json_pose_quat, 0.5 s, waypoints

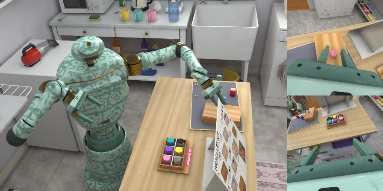R 398 -98 1101, 45 64 -62, 80 -60 -4, 110. L 524 553 967, 68 29 -68, 38 -92 -1, 38. Base. Camera 1510 -268 2013, -74 28 -61, 42 91 -8
{"right": {"position": [0.398, -0.098, 1.101], "rotation": [0.212, -0.808, -0.393, -0.384], "gripper": 0.110}, "left": {"position": [0.524, 0.553, 0.967], "rotation": [0.084, -0.899, -0.177, -0.392], "gripper": 0.038}, "base": [0.000, 0.000, 0.000]}

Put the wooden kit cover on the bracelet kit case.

{"right": {"position": [0.398, -0.097, 1.101]}, "left": {"position": [0.522, 0.553, 0.944], "rotation": [0.083, -0.898, -0.178, -0.393], "gripper": 0.034}}
